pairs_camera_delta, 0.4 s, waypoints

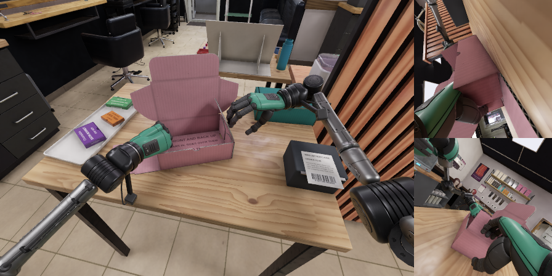R 101 -32 545, -58 66 49, -80 -32 -51, 56, tips 15 11 124, 21 83 126, 4 82 125, -13 84 122, -28 83 109. L -148 -16 563, -21 -41 89, -97 21 -14, 0, tips 14 -42 123, 16 -53 125, 6 -45 63, -10 -43 56, -22 -42 51. Base. Head -6 34. Camera 433, 2 -72 -69

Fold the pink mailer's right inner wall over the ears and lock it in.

R: position x=-25 y=+10 z=+5 rotation rx=+0.1 ry=+1.2 rz=-1.2 grip=-14 thumb thumb_x=+0 thumb_y=+7 thumb_z=+0 index index_x=+1 index_y=-9 index_z=+0 middle middle_x=+0 middle_y=-6 middle_z=+0 ring ring_x=+0 ring_y=-8 ring_z=+0 little little_x=+0 little_y=-6 little_z=+0 | L: position x=-4 y=+9 z=+13 rotation rx=+1.6 ry=-1.1 rz=+0.5 thumb thumb_x=+6 thumb_y=-31 thumb_z=-16 index index_x=+7 index_y=+32 index_z=-18 middle middle_x=+0 middle_y=+0 middle_z=+0 ring ring_x=+0 ring_y=+0 ring_z=+0 little little_x=+1 little_y=+1 little_z=+1 | base forward=+0 left=+0 turn_left=+0.0
